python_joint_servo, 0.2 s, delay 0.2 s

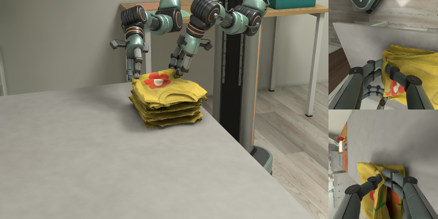R joints 33 -12 76 11 -67 135, 723 -56 898, 63 38 -68, -42 -57 -71, 0, tips 0 -9 145, 12 5 146, -12 6 146. L joints 43 -13 69 14 -105 -120, 622 40 897, 6 -40 -91, 69 68 -26, 2, tips 0 11 146, 12 -7 147, -12 -8 146. Torso joints 682. Base. Camera 1941 689 1379, -82 -43 -39, -46 89 -1
right.servo_j([0.575, -0.217, 1.319, 0.194, -1.164, 2.365])
right.gripper.move(0.000)
right.move_thumb(0.000, -0.009, 0.145)
right.move_index(0.012, 0.005, 0.146)
right.move_middle(-0.012, 0.006, 0.146)
left.servo_j([0.745, -0.227, 1.206, 0.242, -1.832, -2.095])
left.gripper.move(0.002)
left.move_thumb(0.000, 0.011, 0.146)
left.move_index(0.012, -0.007, 0.147)
left.move_middle(-0.012, -0.008, 0.146)
torso.move(0.682)
base.move(0.000, 0.000, 0.000)

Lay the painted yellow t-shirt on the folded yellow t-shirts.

right.servo_j([0.544, -0.207, 1.341, 0.206, -1.156, 2.353])
right.move_thumb(0.000, 0.017, 0.128)
right.move_index(0.012, -0.015, 0.135)
right.move_middle(-0.012, -0.013, 0.136)
left.servo_j([0.713, -0.239, 1.223, 0.227, -1.820, -2.100])
left.gripper.move(0.000)
left.move_thumb(0.000, -0.018, 0.129)
left.move_index(0.012, 0.017, 0.135)
left.move_middle(-0.012, 0.014, 0.135)
